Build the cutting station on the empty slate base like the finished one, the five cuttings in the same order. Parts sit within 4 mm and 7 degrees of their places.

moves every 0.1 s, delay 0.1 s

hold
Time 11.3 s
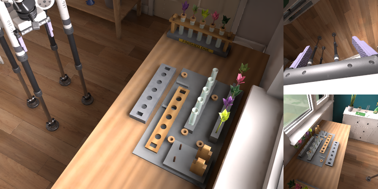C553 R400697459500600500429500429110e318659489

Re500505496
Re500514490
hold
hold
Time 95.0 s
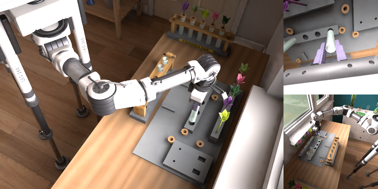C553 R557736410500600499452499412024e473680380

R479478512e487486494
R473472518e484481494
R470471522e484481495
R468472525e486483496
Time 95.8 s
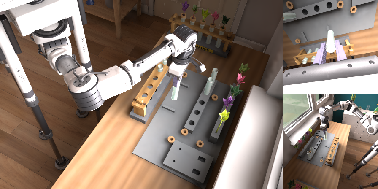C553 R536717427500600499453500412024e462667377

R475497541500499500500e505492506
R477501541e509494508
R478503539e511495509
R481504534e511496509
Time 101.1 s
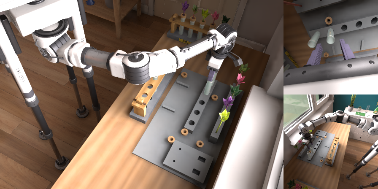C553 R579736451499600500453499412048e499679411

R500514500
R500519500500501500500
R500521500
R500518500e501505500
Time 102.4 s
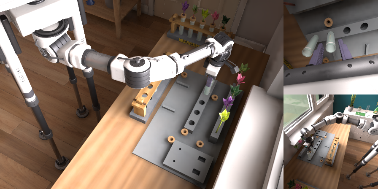C553 R579747451500600500452499412040e499684410

hold
R500500500500500500496
hold
R500500500500500500496
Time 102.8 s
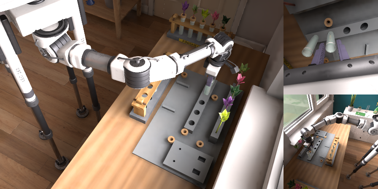C553 R579747451500600500452499412032e499684410

hold
R500500500500500500496
hold
R500500500500500500496
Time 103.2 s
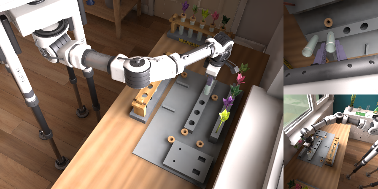C553 R579747451500600500452499412025e499684410

hold
R500499500
R500494500
R500488500
R500481500
R500477500
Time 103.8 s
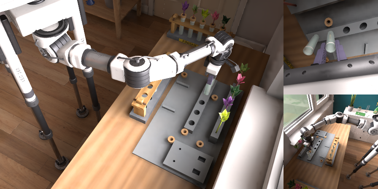C553 R579745451500600500452500412024e499683410

R500480500
R500486500
R500493500
hold
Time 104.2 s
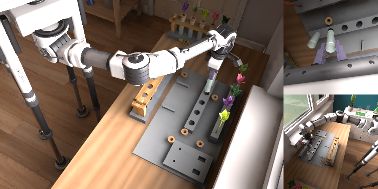C553 R579737451500600500452500412024e499680411

hold
hold
R494493502
R486485506e494487493
R476476509e489480488
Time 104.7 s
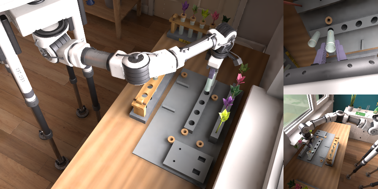C553 R579736451500600500452499412024e498679410

R468471511
R462469510500499501500
R459470506
R456473502e478480479
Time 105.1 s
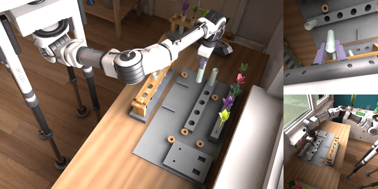C553 R568725455500600499452499412024e493671404

R454477499e475482477
R453481494e472486475
R453486490e469489473
R452490486e467491473
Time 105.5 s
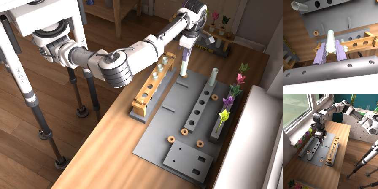C553 R546713456500600499453499412024e482663394

R453493484500499501500e466495473
R455497483e466499474
R458501484e466501476
R462507485e469504479
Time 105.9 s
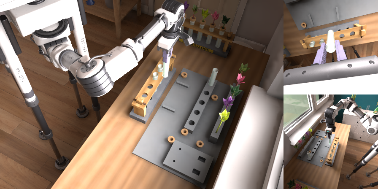C553 R526710449500600499454499411024e467660383

R469513488e474507482
R481517493e485508488
R492517497500499500500e495508494
R499511499e499505497
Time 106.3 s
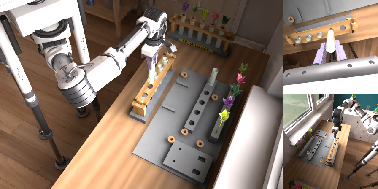C553 R513715445500600499454499411024e456663375

Re500502499
hold
R500500500
R500501500
R500505500
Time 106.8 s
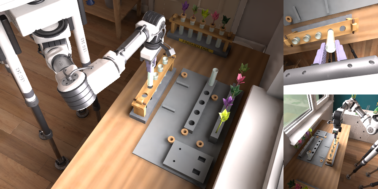C553 R512718444500600499454499411024e456664375

R500508500
R500510500
R500511500
R500516500
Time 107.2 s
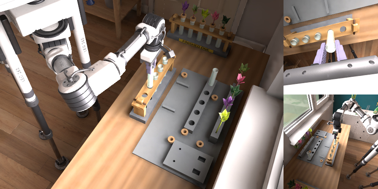C553 R512720444500600499454499411024e456666374

R500523500
R500532500e503512498
R500537500e504513498
R500532500e504513498
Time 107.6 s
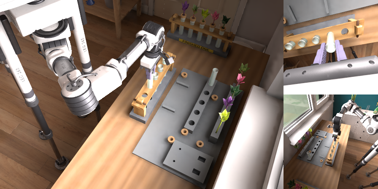C553 R512729444500600499454499411024e458670373

R500524500e503510499
R500516500
R500511500
R500510501
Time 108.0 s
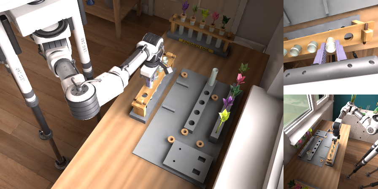C553 R512742444500600499454499411024e459675373

R500509501
R500505500
hold
hold
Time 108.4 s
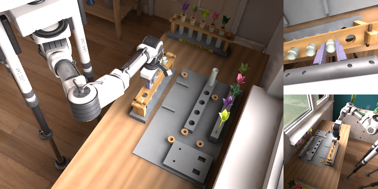C553 R512746445500600499454499411024e460676373

R500502500500500500514
hold
hold
hold
hold
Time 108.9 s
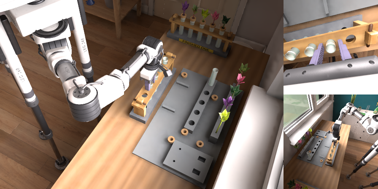C553 R512746445500600499454500411038e459677373

hold
R500494499
R500485499
R507476502500501500510
R521471506
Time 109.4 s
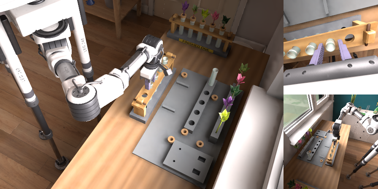C553 R512744444500600499454499411038e459676373

R534475510e524488517
R544484513e532493522
R549492514e535498525
R551497515e536503527
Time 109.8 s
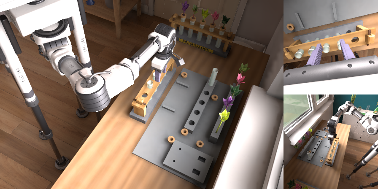C553 R526733448500600499454499411048e468671379

R551500515e535505529
R551501515e533505531
R551501514500501500500e532507533
R551500514e530507535
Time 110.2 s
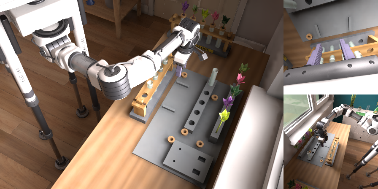C553 R548732454499600499454499411048e484673392

R550501513e528506537
R549502513e526508539
R547503513e524510541
R544505512e522508544
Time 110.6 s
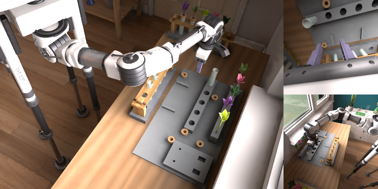C553 R570732460499600500453499412048e497676408

R537508510
R526510507
R515509503
hold
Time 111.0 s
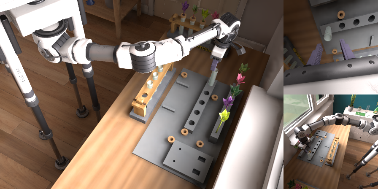C553 R585735464498600500453499412048e505680425

R502501500
R501501500500501499500
R500501500
hold
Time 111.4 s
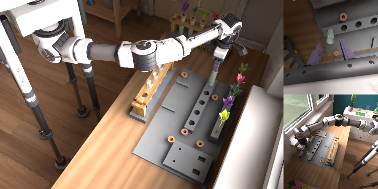C553 R587736464499600499452499412048e505681427

hold
R500506500500500500496
R500514500
R500520500
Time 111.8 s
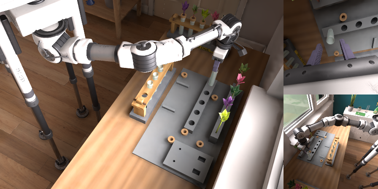C553 R587737464500600499452499412048e505681426

R500521501
R500518501
R500513500
R500507500
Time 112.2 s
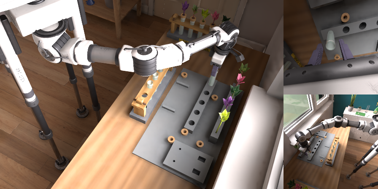C553 R587745465499600500452499412044e506686426

hold
R500500500500500500497
R500499500500500500496
hold
